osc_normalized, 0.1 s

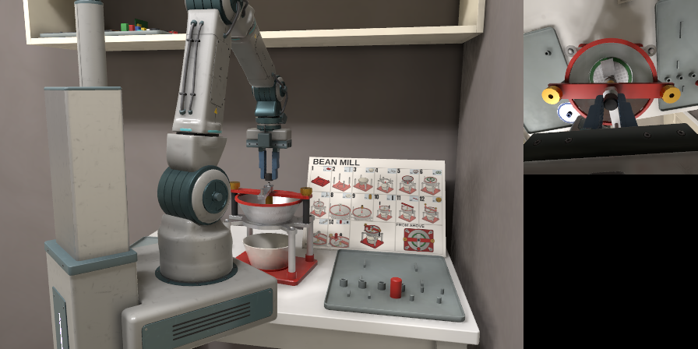R 388 194 263, 0 0 -100, 57 -82 0, 21. Base. Camera -402 -861 495, 58 80 -17, 81 -59 0

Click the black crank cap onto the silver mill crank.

[-0.003, -0.001, -0.016, 0.000, 0.000, 0.000, 1.00, 0.000, 0.000, 0.000]
